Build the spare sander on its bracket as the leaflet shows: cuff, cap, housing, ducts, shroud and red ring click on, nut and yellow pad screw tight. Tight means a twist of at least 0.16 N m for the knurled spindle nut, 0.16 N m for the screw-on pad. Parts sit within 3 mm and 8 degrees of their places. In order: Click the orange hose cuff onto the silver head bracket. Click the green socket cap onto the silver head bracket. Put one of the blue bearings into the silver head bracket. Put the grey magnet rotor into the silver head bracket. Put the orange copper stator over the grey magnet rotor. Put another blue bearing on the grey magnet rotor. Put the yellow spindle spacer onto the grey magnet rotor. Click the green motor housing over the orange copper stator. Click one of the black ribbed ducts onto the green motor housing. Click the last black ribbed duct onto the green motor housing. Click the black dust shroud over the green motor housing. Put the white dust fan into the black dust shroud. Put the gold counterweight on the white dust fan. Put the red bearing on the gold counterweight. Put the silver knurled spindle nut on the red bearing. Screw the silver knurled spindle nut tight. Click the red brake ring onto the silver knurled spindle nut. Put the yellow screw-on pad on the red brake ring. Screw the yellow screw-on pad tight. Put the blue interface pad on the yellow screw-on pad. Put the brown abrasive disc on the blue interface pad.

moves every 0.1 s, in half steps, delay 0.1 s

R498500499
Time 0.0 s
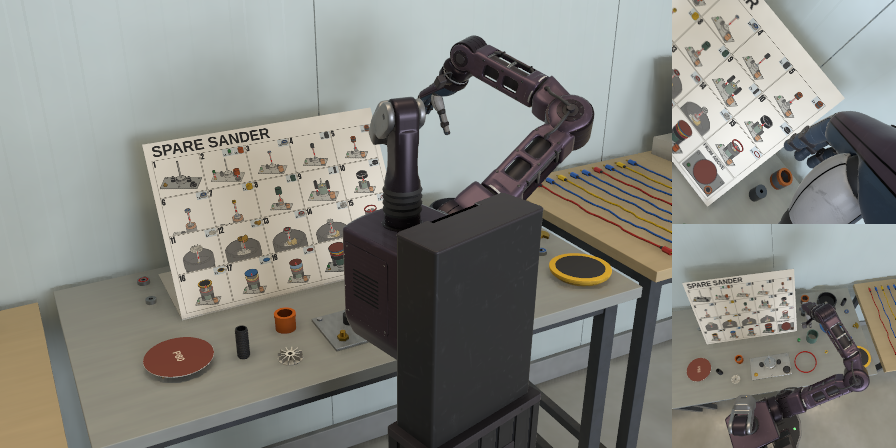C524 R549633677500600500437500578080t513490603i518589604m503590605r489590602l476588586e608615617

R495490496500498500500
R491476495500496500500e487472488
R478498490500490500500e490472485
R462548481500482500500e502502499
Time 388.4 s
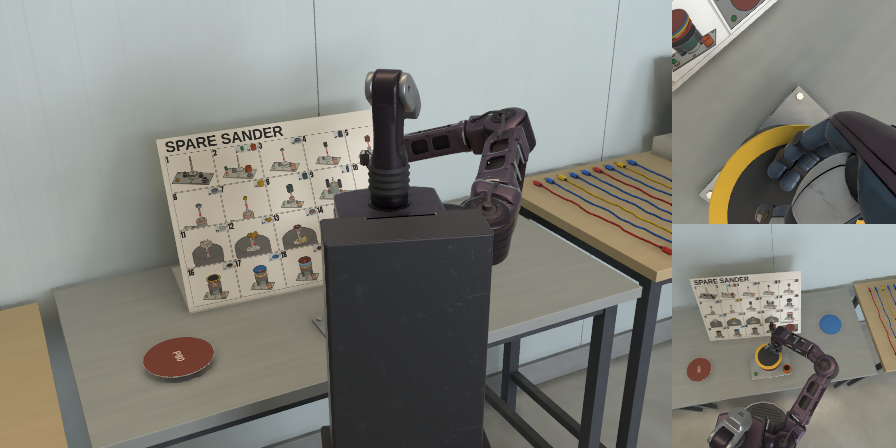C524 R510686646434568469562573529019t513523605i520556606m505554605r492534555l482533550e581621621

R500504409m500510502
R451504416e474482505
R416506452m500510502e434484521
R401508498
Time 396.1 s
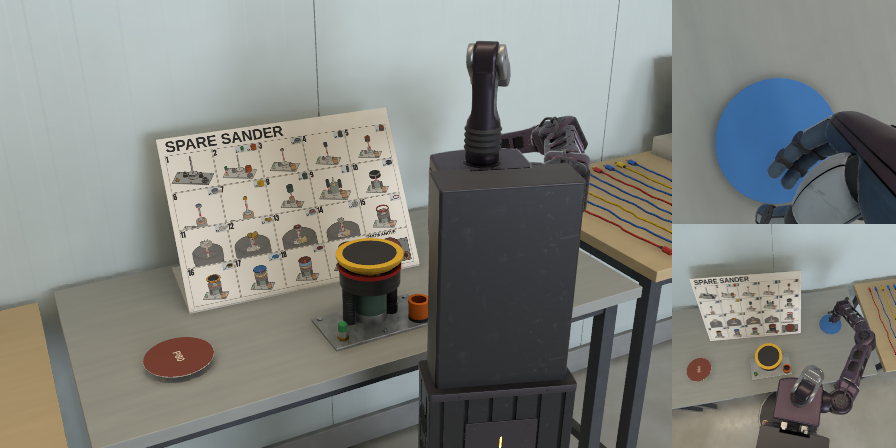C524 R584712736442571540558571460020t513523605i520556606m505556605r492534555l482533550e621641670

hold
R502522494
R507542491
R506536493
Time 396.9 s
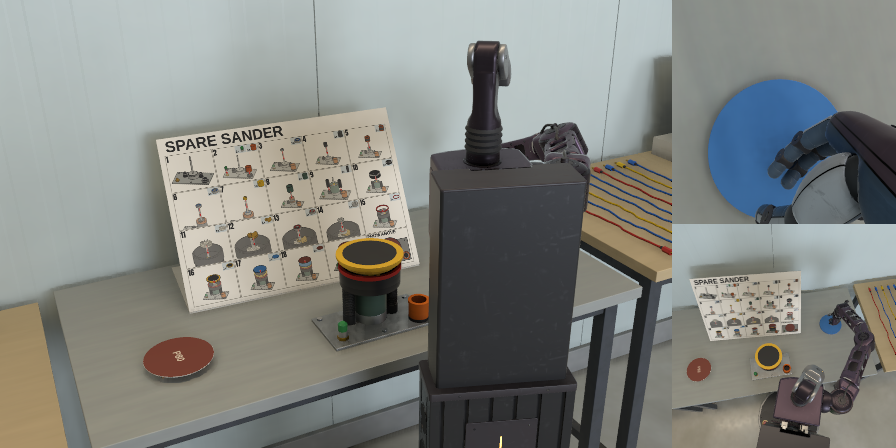C524 R586718735442571540558571460020t513523605i520556606m505556605r492534555l482533550e622645669

hold
R499506498
R499514498
R498528499500502500500
R500538500
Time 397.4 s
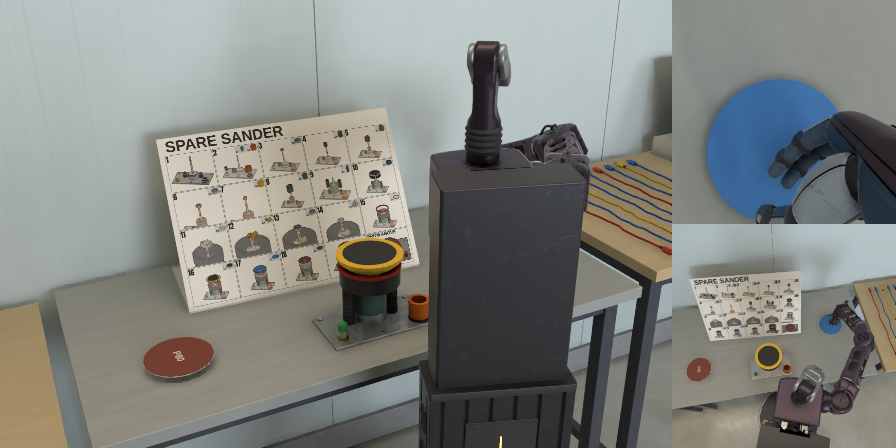C524 R586719735442571540558571460020t513523605i520556606m505556605r492534555l482533550e621646669

R500538500
R501534498
R499522498
R499512498
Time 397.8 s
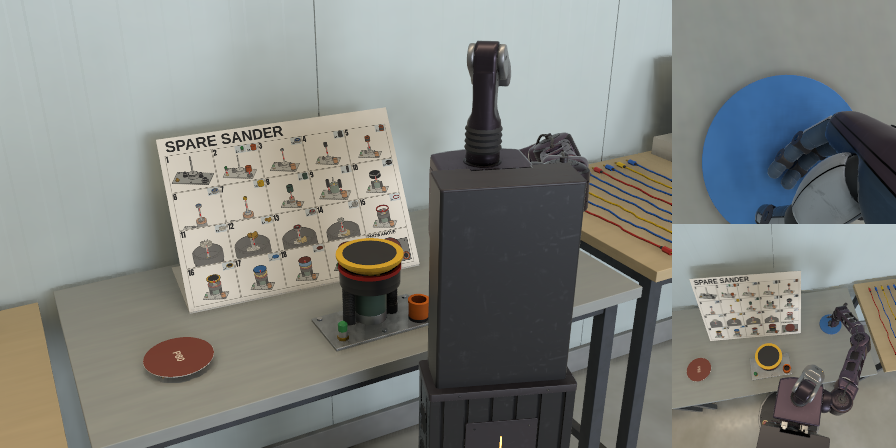C524 R586727735442571541558571459020t513523605i520556606m505556605r492534555l482533550e619651669

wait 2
Rm501505502
Rm501506502
Rm501507502
R500504494
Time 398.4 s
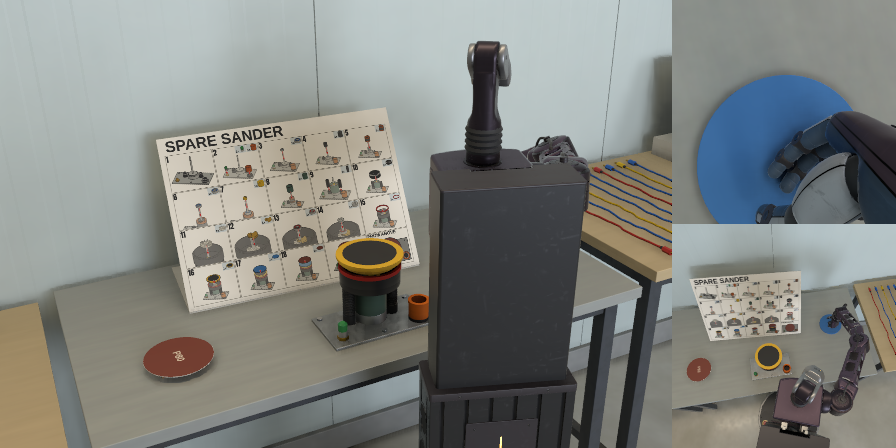C524 R586728735442571541558571459018t513523605i520556606m505552604r492534555l482533550e618652669

R508504479m500508503
R514504462
R523504446m500509503e558470487
R523504448m500510503
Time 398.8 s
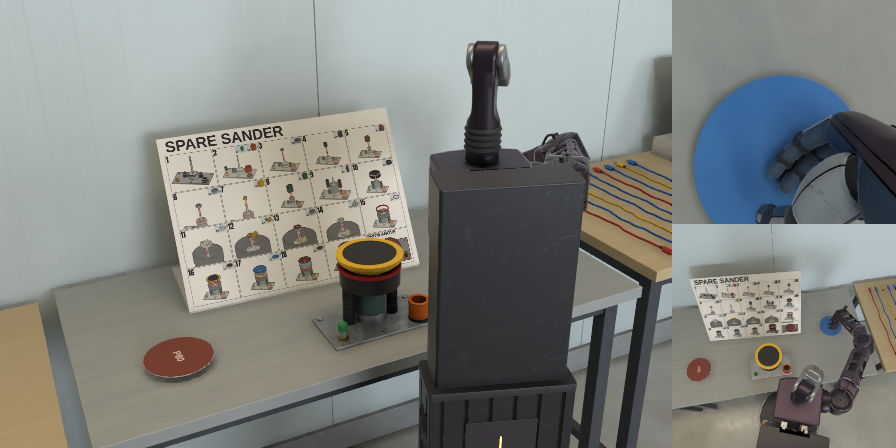C524 R588728731442571541558571460018t513523605i520556606m505552605r492534555l482533550e623650668

R518504457m500511502
R509504474m500512502
hold
Rm500512503
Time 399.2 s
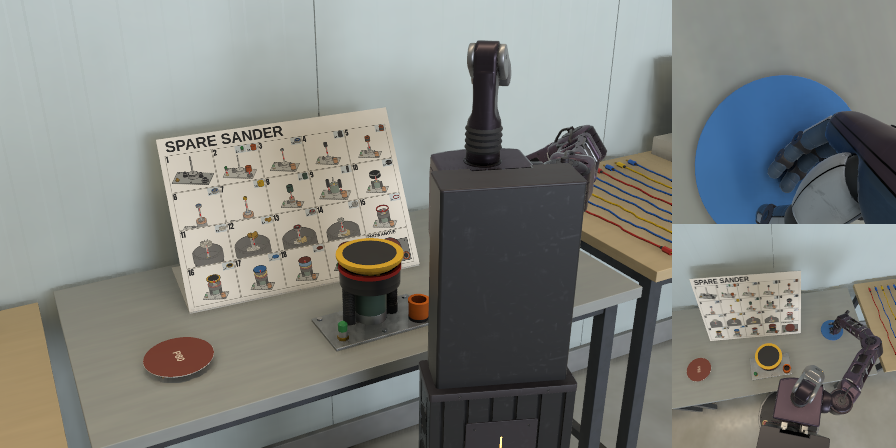C524 R591728724442570541558571460019t513523605i520556606m505553605r492534555l482533550e631646666

Rm500512503
R499506496m500512503
Rm500513502
B494498500
B484495500
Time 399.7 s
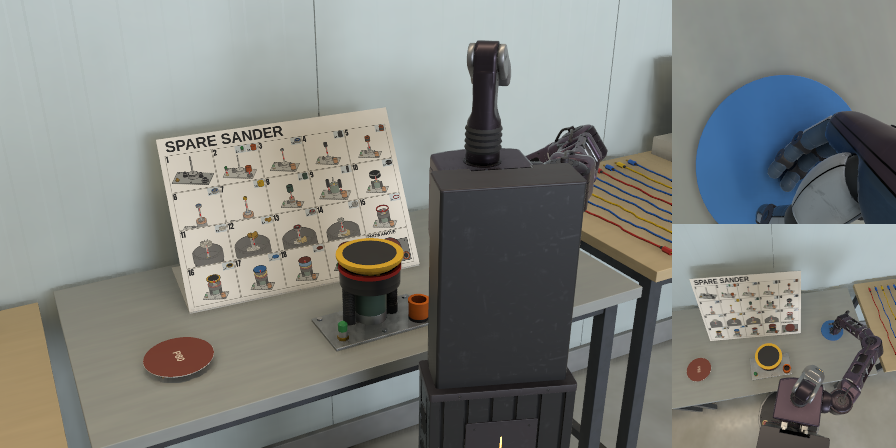C524 R591727724442571541558571460019t513523605i520556606m505554605r492534555l482533550e631645666

Rm500514503 B471490500
Rm500515503 B460486500
B451483500
Rm500515503 B444481501
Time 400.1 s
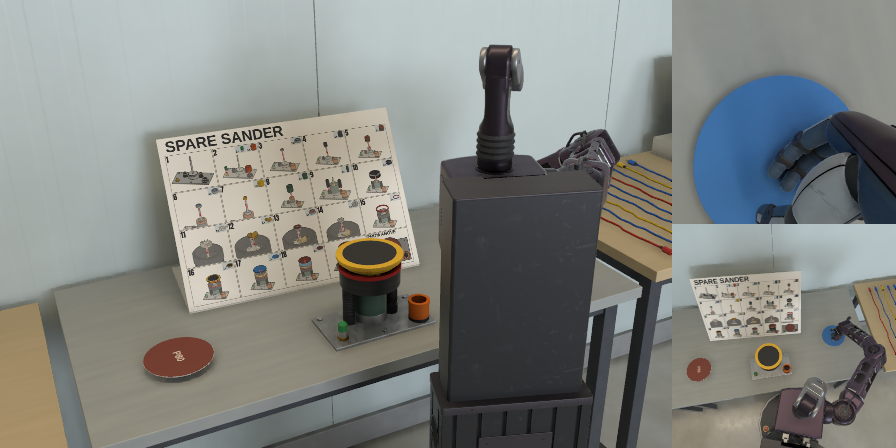C524 R597727712442571541558571460019t513523605i520556606m505554605r492534555l482533550e636645656

Rm500515503 B439479501
R500506494 B436478501
B436478500
B436478500
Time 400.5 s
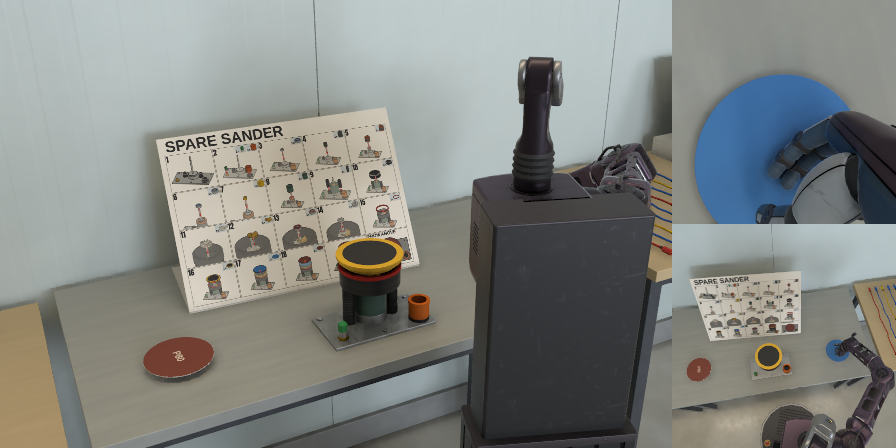C524 R607727687442571541558571460020t513523605i520556606m505555605r492534555l482533550e646645633

B441480500
B447482500
B456485500
B466488500
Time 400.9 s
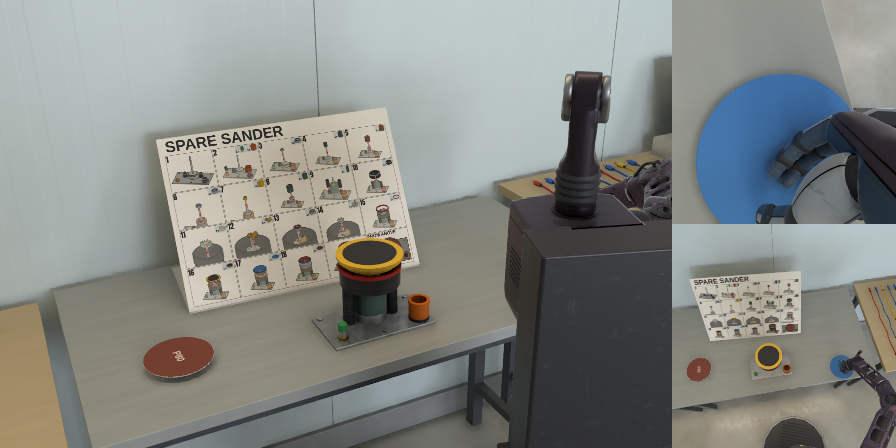C524 R618727664442570541558571460021t513523605i520556606m505557606r492534555l482533550e657645609

Rm500511502 B477492500
B489497500
hold
Rm500510502
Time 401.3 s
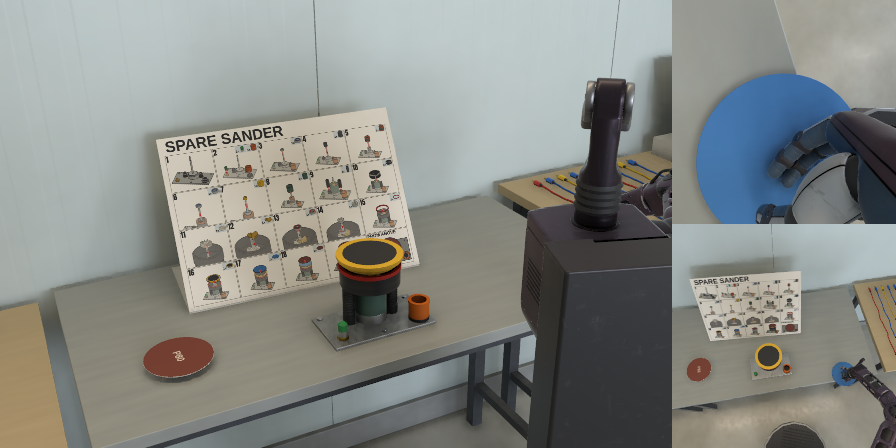C524 R621727656442570541558571460021t513523605i520556606m505557606r492534555l482533550e661645599

Rm500509502
hold
Rm501508502
hold
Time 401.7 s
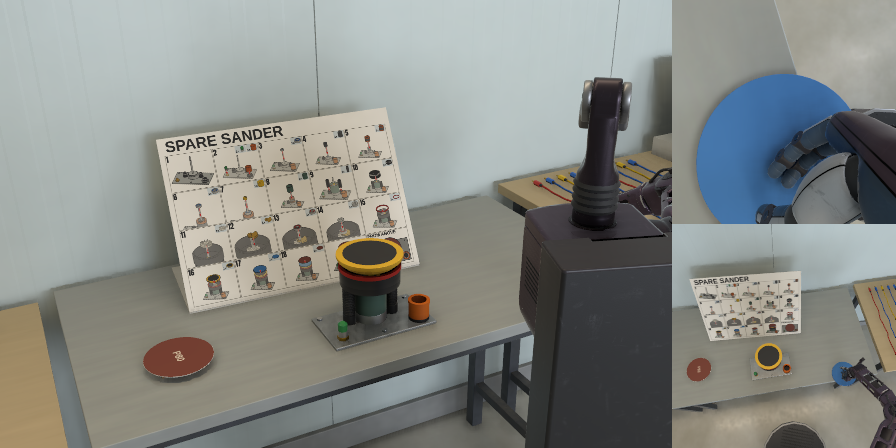C524 R621727656442571541558570459021t513523605i520556606m505557606r492534555l482533550e661645599

Rm501508502
hold
Rm500507502
hold
R500492500t500497500i500503500m500510501
R506468500501502502500m500511501
R526450497507504506500
R561450490514508516500m500498499
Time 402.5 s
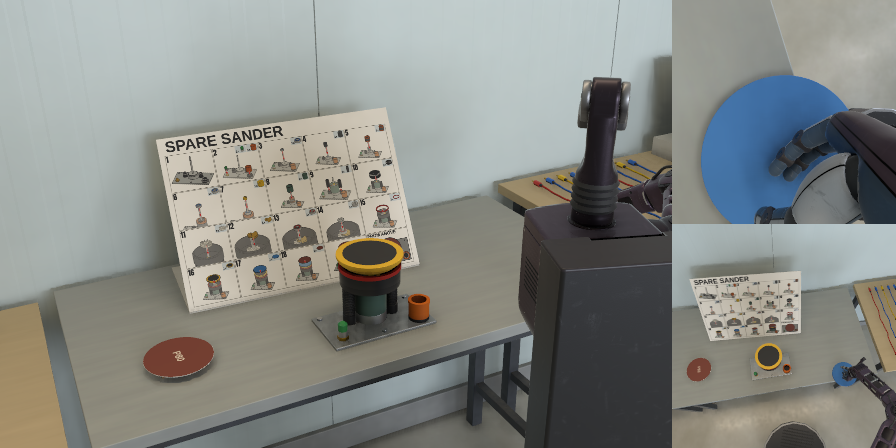C524 R622723656442570541557571459029t513521605i520558606m505566607r492534555l482533550e663644598

R583460484517510521500m500493499
R581472485516510519500m500493499
R557480491513508514500m500495499
R526490495
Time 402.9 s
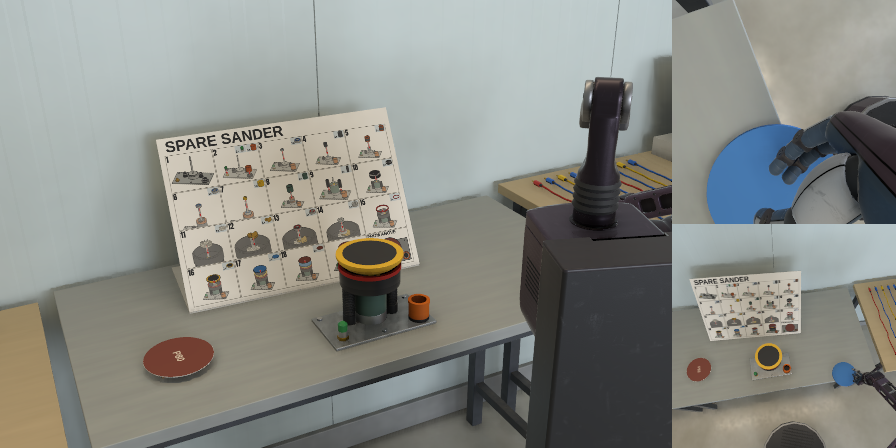C524 R637716654437558552546581464027t513520605i520559606m505560606r492534555l482533550e679640589

R507498498
hold
hold
hold
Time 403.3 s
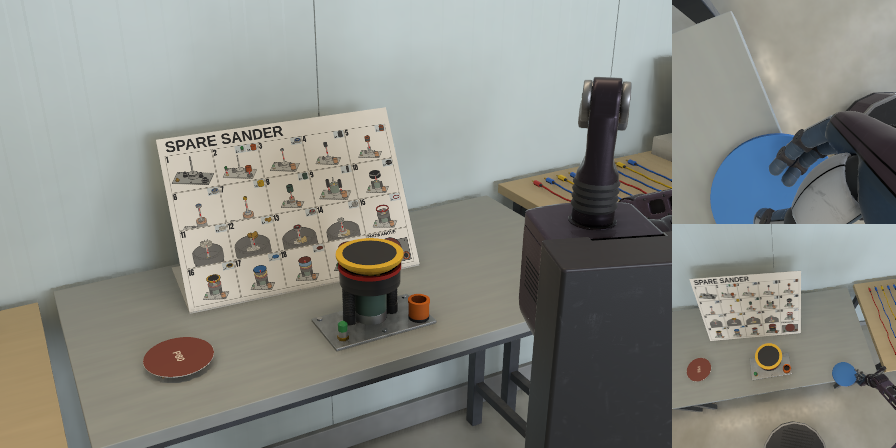C524 R639715654437556554544583465026t513520605i520559606m505559605r492534555l482533550e683640586

B495505499
B485515498
B474526497
R492492490502500501500 B468533497
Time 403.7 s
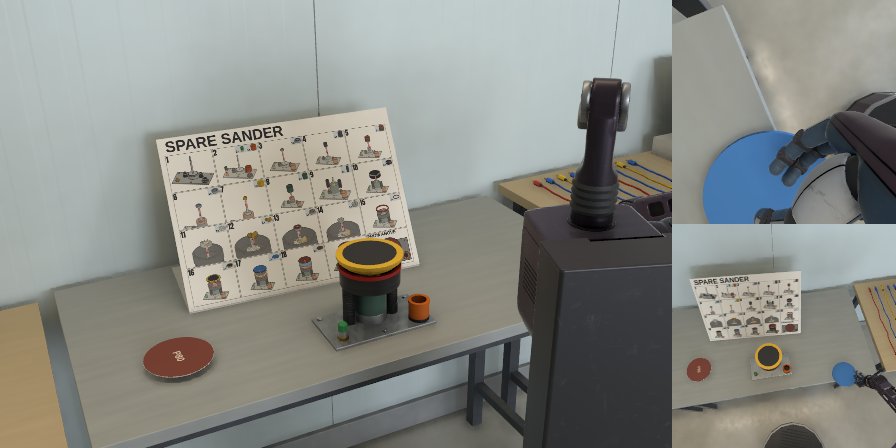C524 R637716651437556554543583464026t513520605i520559606m505559605r492534555l482533550e681640583

Re499498502 B470531497
B478522498
B490509499
hold
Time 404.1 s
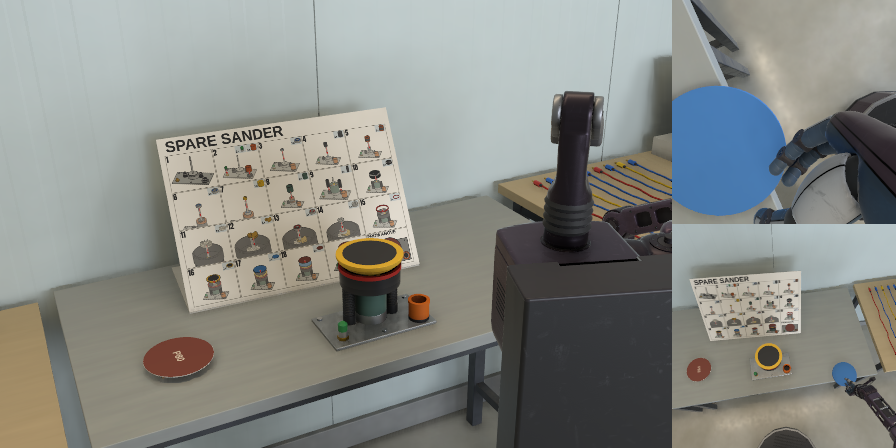C524 R627714636437555555543583465026t513520605i520559606m505559605r492534555l482533550e671640569

hold
hold
hold
hold
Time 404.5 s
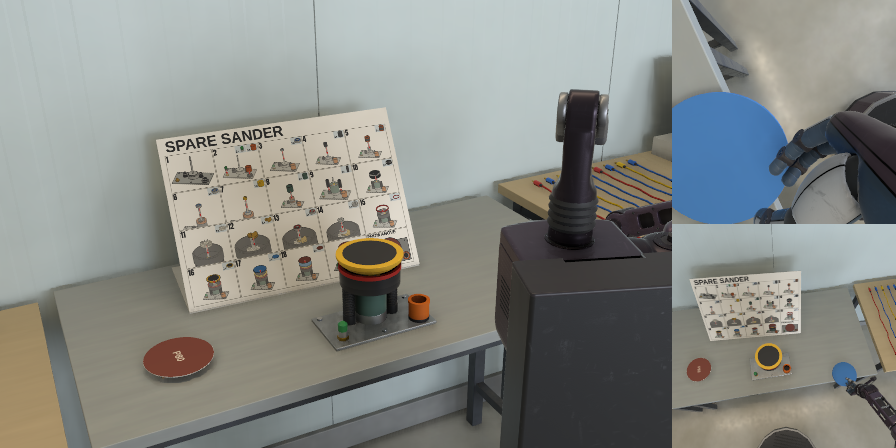C524 R628716638437555555543583464026t513520605i520559606m505559605r492534555l482533550e671640569

hold
hold
R516508496503502505500
R536516491508504508500
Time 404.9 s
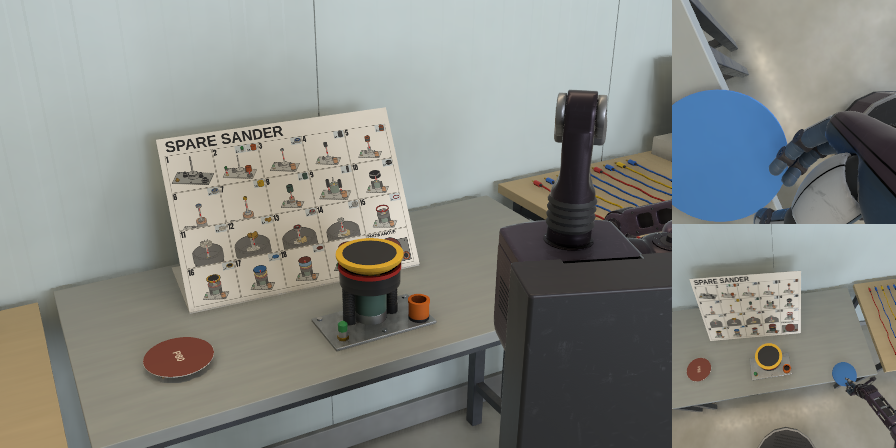C524 R628715638437555555542583465026t513520605i520559606m505559605r492534555l482533550e670640569

R561528488515508514500
R575534485517510519500
R570534486516510519500
R553524490511508513500
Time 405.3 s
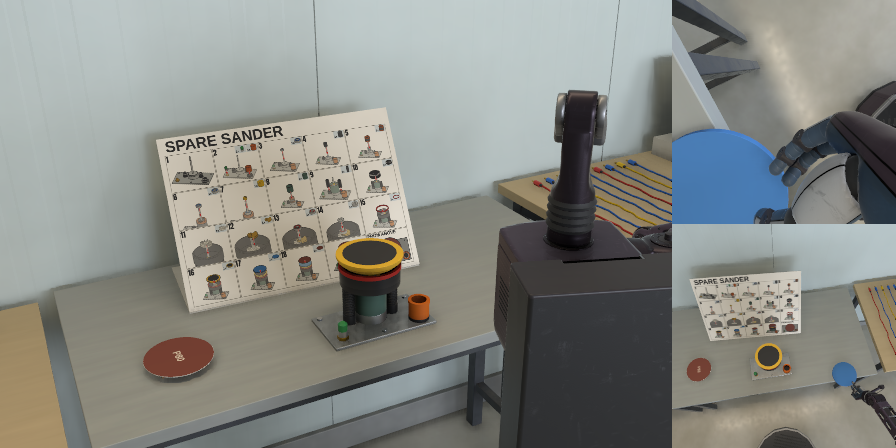C524 R638720636435545561533589470026t513520605i520559606m505559605r492534555l482533550e677645562

R526512495506504508500
hold
hold
hold
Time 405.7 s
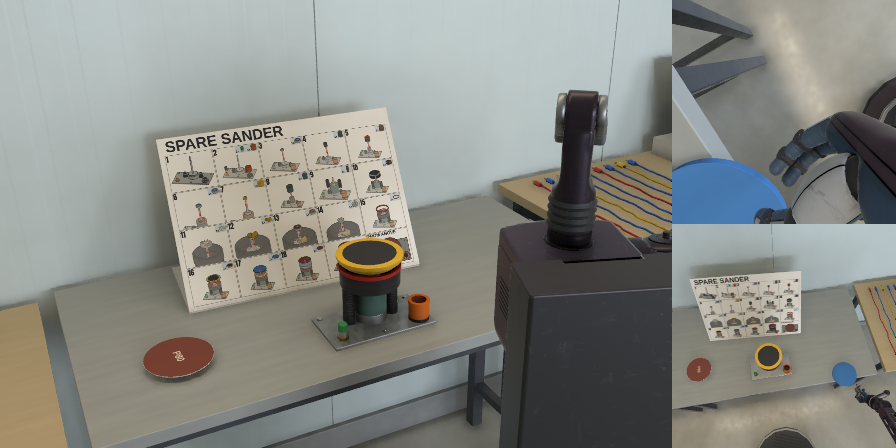C524 R646723635435537566526593473026t513520605i520559606m505559605r492534555l482533550e681649557

R497508497503500503500
R494520498510500509500
R492536498516500517500
R492546500521500520500
R488544505522500518500
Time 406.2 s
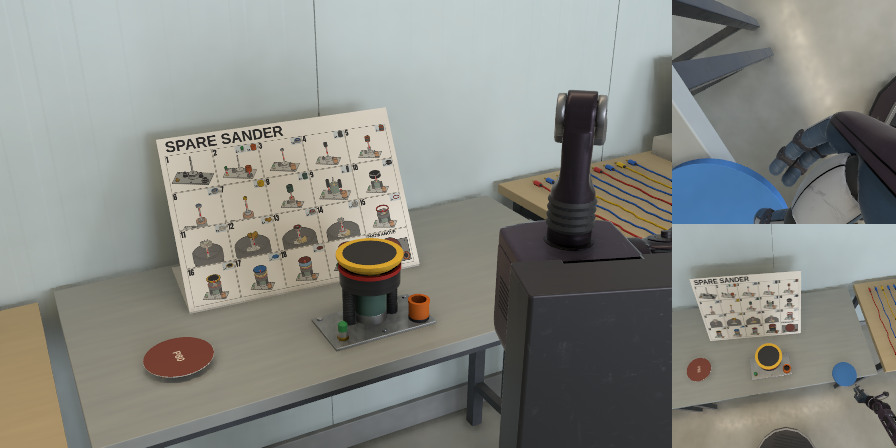C524 R645727635432529568520596479026t513520605i520559606m505559605r492534555l482533550e681654556

R482536512517500515500
R474518520510500509500
R470506525
R473500522
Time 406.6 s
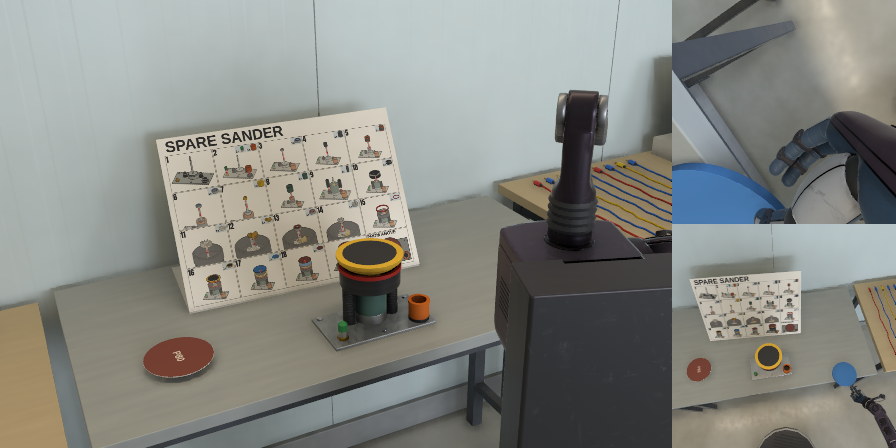C524 R642734638430514570510599490026t513520605i520559606m505559605r492534555l482533550e678666554

R481498516
R490498508
hold
hold
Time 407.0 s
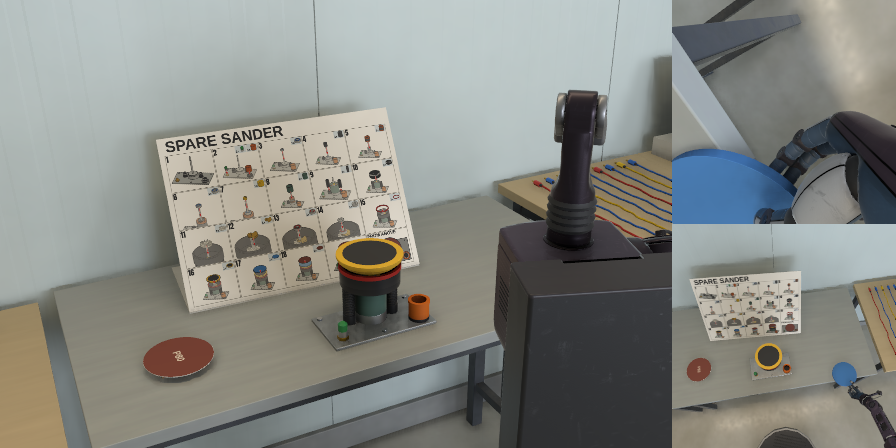C524 R638734641430514570510599490026t513520605i520559606m505559605r492534555l482533550e675667557

hold
Rt500505500i500494500m500495500
hold
Rt500505500i500494500m500495500
Rt500505500i500493500m500495500
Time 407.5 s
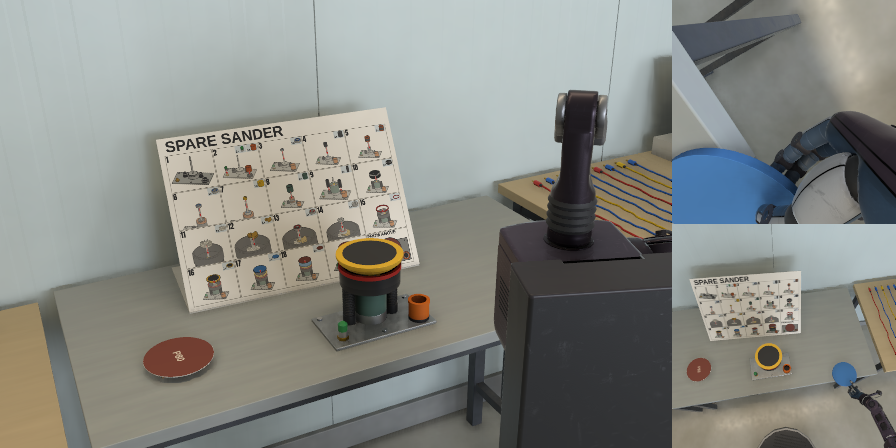C524 R638734642430514570510599490017t513524605i520554606m505554605r492534555l482533550e675667558

Rt500505500i500494500m500495500
Rt500505500i500493500m500495500
Rt500505500i500493500m500495500
Rt500501500i500497499m500495500
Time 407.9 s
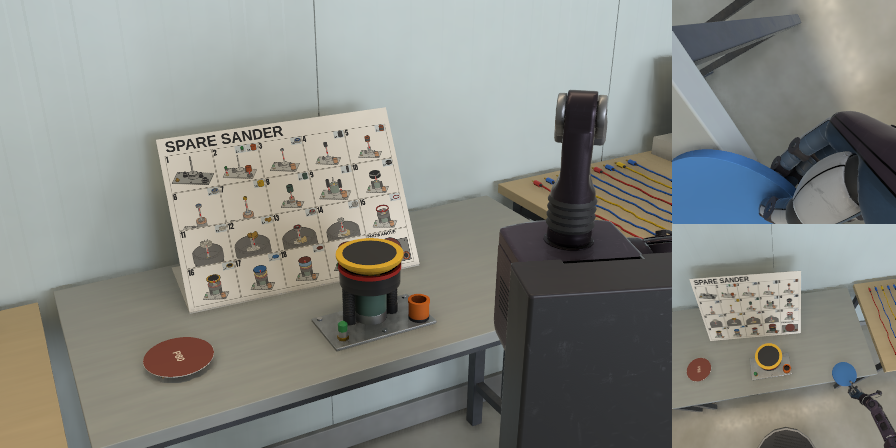C524 R638734642430514570510599490007t513528605i521548606m505549605r492534555l482533550e675667557

Ri499499499m500494500
Rt500508497i498494498m500498498
Rt501517494i498491497m499496497r500500498l500500498
Rt502524491i497487496m499493495
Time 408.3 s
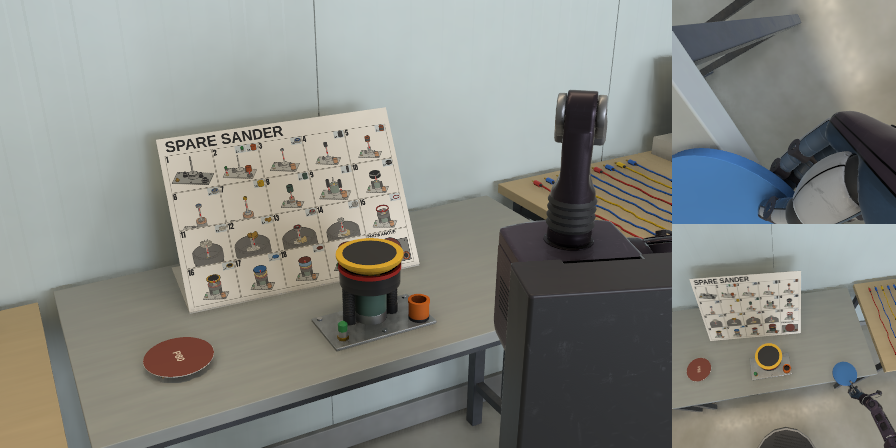C524 R638734642430514570510599490005t513528605i520546606m506546606r492534555l482533550e675667557

Rt503523491i497487495m499491495r500500497l500500498
Rl500500498
Rr500500498
Rr500500498l500500498
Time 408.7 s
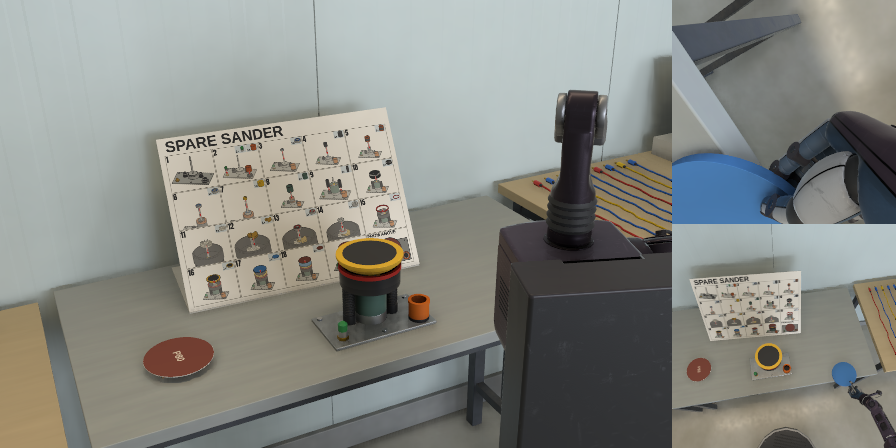C524 R638734642430514570510599490003t513530605i521545606m505547605r492534552l482533547e675667557

Rr500500498
hold
Rr500500498l500501498
hold
R499490498502500501500
R499480498503500503500r499501499l500501499
R498462499505500505500
